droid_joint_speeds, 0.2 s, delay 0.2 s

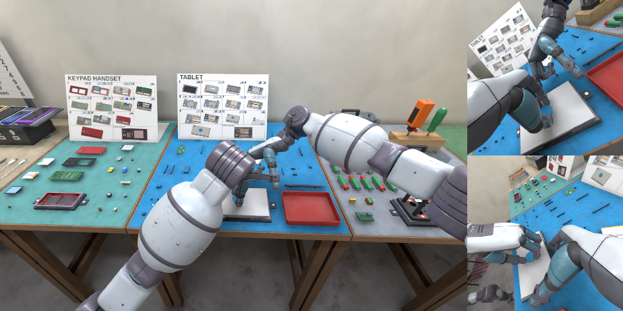R joints 102 30 -78 65 120 -83 -6, 749 -52 58, -77 17 -62, 46 82 -34, 85, tips 22 -14 152, 21 128 153, 8 54 93. L joints 62 12 -36 115 7 -104 39, 701 2 45, 0 0 -100, -100 0 0, 26, tips 22 -32 153, 30 -79 155, 5 -79 154. Torso joints 393. Base. Camera 237 3 555, 80 3 -60, 4 -100 0

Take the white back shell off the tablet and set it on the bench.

[0.00, 0.00, 0.00, -0.01, 0.00, 0.00, -0.01, 0.29, 0.000, 0.000, 0.000, 0.000, 0.000, 0.000, 0.000, 0.000, 0.000, -0.13, 0.10, -0.12, 0.20, -0.31, 0.26, 0.08, 1.00, 0.002, -0.011, 0.002, 0.003, 0.012, 0.001, -0.001, 0.013, 0.002, 0.000, 0.000, 0.000, 0.00]
